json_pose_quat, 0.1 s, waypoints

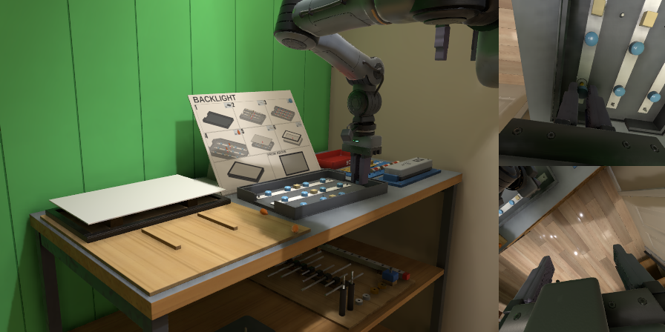R 318 -54 369, 0 0 -100, 0 -100 0, 94. L 478 90 44, 1 0 -100, 94 35 0, 16. Base. Camera -516 736 342, 93 -31 -22, -31 -95 0
{"right": {"position": [0.318, -0.054, 0.369], "rotation": [0.000, 1.000, 0.000, 0.000], "gripper": 0.094}, "left": {"position": [0.478, 0.090, 0.044], "rotation": [0.002, 0.570, 0.822, 0.001], "gripper": 0.016}, "base": [0.000, 0.000, 0.000]}

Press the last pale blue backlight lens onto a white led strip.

{"right": {"position": [0.318, -0.054, 0.370]}, "left": {"position": [0.476, 0.091, 0.028], "rotation": [0.003, 0.571, 0.821, 0.000], "gripper": 0.000}}
